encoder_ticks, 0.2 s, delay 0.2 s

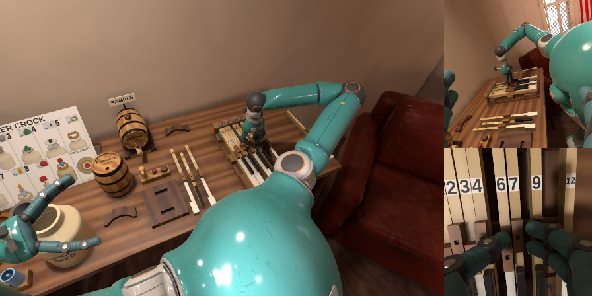R joints 103 110 -76 135 -87 80 -24, 377 -365 91, 9 -11 -99, -27 -96 8, 17, tips 0 -17 146, 12 16 147, -12 17 146. L joints 53 53 52 118 -33 96 -119, 279 273 393, -8 -99 -7, -93 10 -35, 126, tips 0 75 145, 12 -74 147, -12 -74 147. Torso joints 386. Base. Camera -116 203 893, 51 -42 -75, -64 -77 0
3218,3301,1182,3588,1062,2961,1778,17,0,-17,146,12,16,147,-12,17,146,2652,2648,2639,3388,1669,3135,690,126,0,75,145,12,-74,147,-12,-74,147,386,0,0,2048

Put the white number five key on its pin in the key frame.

3258,3179,1235,3574,1102,3059,1885,17,0,-18,146,12,16,147,-12,17,146,2652,2647,2638,3386,1669,3135,689,126,0,75,145,12,-74,147,-12,-74,147,386,0,0,2048
